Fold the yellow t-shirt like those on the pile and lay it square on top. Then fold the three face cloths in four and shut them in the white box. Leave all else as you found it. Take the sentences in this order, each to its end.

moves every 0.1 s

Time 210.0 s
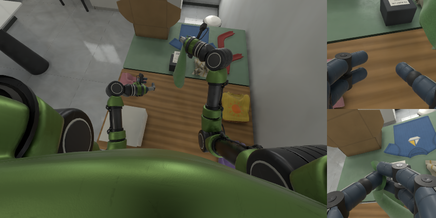C570 R532619380494550586595529489000t500494645i512503646m488505647e556653265 L480671355535560572589502455034t500527646i512475647m488475647e450656238

R503496500500507514500 L514495499499500493500
R503496500500507514500 L514494499499500493500
R503496500500507514500 L514494500500500493500
R503496500500507514500 L514494500500500493500
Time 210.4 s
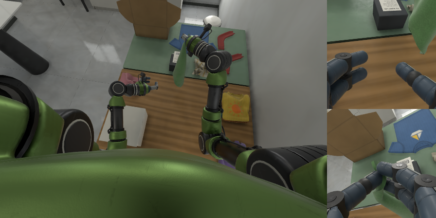C570 R533618381493550587587545481000t500494645i512503646m488505647e556653263 L485669355540558571589494455034t500527646i512475647m488475647e449656238

R502496500500507514500 L514495500500500493500
R502496500500507514500 L514495500500500493500
R502496500499507514500 L514495499500500493500
R503496500499508514500 L514494499500500493500
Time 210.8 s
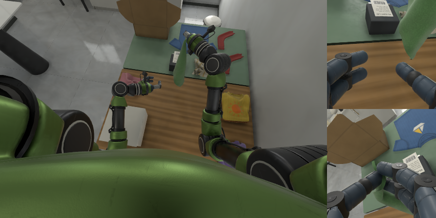C570 R534617381492549587576559474000t500494644i512503646m488505647e556654261 L490668355545554571588486455034t500527646i512475647m488475647e449656238

R503496500499508514500 L514494499499500493500
R503496500500507514500 L514494500499500493500
R503496500500507514500 L514495500499500493500
R503497500500507514500 L514495500500500493500
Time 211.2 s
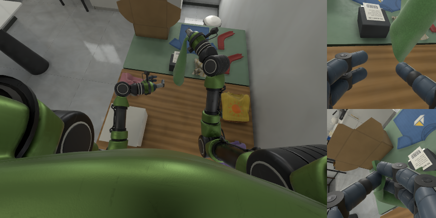C570 R535616382492549587563570467000t500494644i512503646m488505647e556654259 L495666355549551570587478456034t500527646i512475647m488475647e448656239

R503497500500507514500 L514495499500500494500
R503496500500507514500 L512495499500500494500
R503496500499507513500 L509496499500500495500
R502496501499507513500 L507497500500500496500
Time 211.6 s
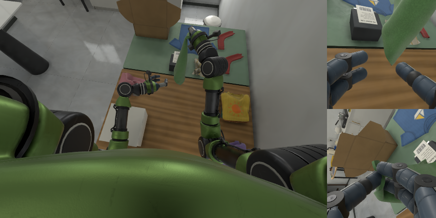C570 R536615382491548587547580461000t500495644i512503646m488505647e556655258 L500664355552548570585472456034t500527646i512475647m488475647e448656239

R502496501499507513500 L504498500
R502496500500507512500
R502497499500506510500 L501499499
R502498499500504507500
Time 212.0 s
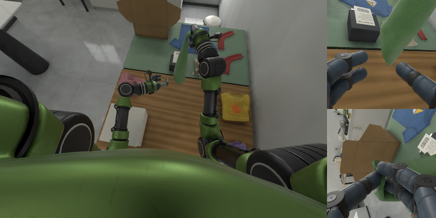C570 R537614383491547588531585458000t500495644i512503646m488505647e555655258 L501664356553547570585470456034t500527646i512475647m488475647e448656239

R501498499500502505500
R501499499
hold
hold
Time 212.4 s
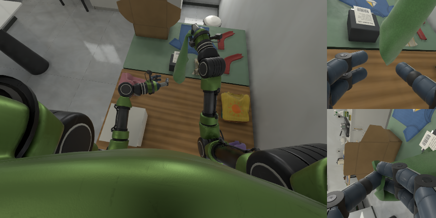C570 R537614383491547588527586457000t500495644i512503646m488505647e555655258 L501664356553547570585470456034t500527646i512475647m488475647e447656239

hold
hold
hold
hold
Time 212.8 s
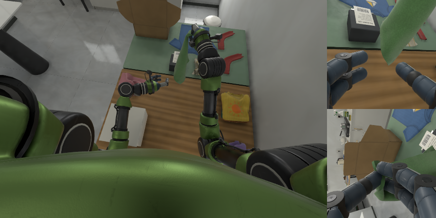C570 R537614383491547588527586457000t500495644i512503646m488505647e555655258 L501664356553547570585470456034t500527646i512475647m488475647e447656239

hold
hold
hold
hold
